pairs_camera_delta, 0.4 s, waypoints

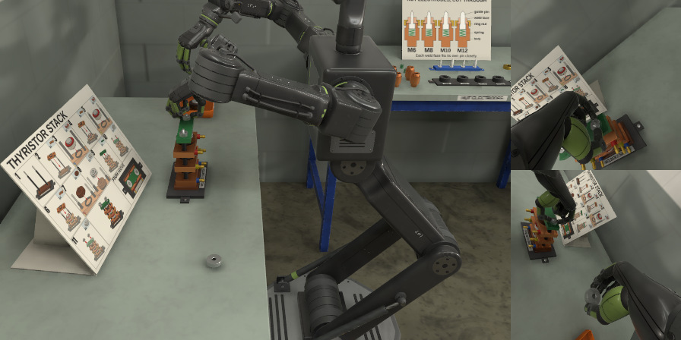R -185 -310 1553, -6 83 55, -79 30 -54, 25, tips 16 25 125, 21 66 126, 4 65 126, -12 59 122, -27 61 110. L -186 -135 1374, 1 86 52, 100 -3 2, 8, tips 18 -30 107, 18 -62 108, 6 -45 63, -10 -43 56, -22 -42 51. Base. Camera 755, 2 -86 -51

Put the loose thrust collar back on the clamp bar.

R: position x=+0 y=+0 z=+0 rotation rx=+0.1 ry=+0.4 rz=+0.3 grip=-16 thumb thumb_x=+3 thumb_y=+28 thumb_z=-9 index index_x=-1 index_y=-21 index_z=-8 middle middle_x=+1 middle_y=-7 middle_z=-3 ring ring_x=+0 ring_y=+1 ring_z=+0 little little_x=-1 little_y=+1 little_z=+0 | L: position x=+0 y=+2 z=+1 rotation rx=+0.4 ry=-0.2 rz=+0.4 grip=+3 thumb thumb_x=+0 thumb_y=+4 thumb_z=+0 index index_x=+0 index_y=-3 index_z=+0 middle middle_x=+0 middle_y=+1 middle_z=+1 ring ring_x=+0 ring_y=+0 ring_z=+0 little little_x=+0 little_y=+0 little_z=+0 | base forward=+0 left=+0 turn_left=+0.0
